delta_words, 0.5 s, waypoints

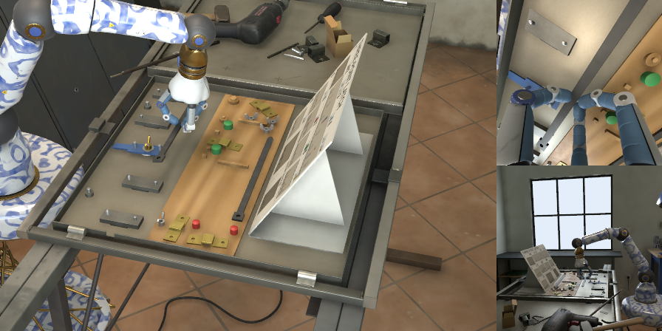R -135 1073 1553, -16 99 6, 95 17 -25, 7, tips 0 -20 134, 6 4 130, -6 4 130. Base. Camera 2024, 1 61 80, 100 -1 0

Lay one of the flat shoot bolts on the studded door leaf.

R left 61 down 1 away 85 tipaway 2 tipleft 7 close 7t500510494i494496495m507496494 B500500500
